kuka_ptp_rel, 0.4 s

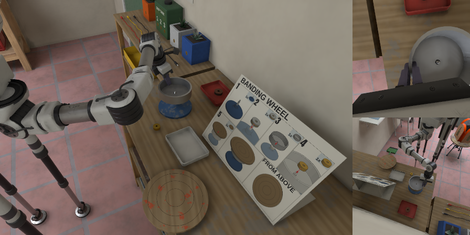R joints 16 100 -87 96 -95 85 -124, 746 306 105, 29 8 -95, 41 -91 5, 7. Torso joints 569. Base. Camera 680 -591 766, 8 70 -71, 99 -12 0

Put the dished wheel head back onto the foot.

PTP_REL {A1 0.20, A2 -0.58, A3 -0.19, A4 -0.01, A5 -0.14, A6 -0.65, A7 -0.45}
GRIP(23.9)
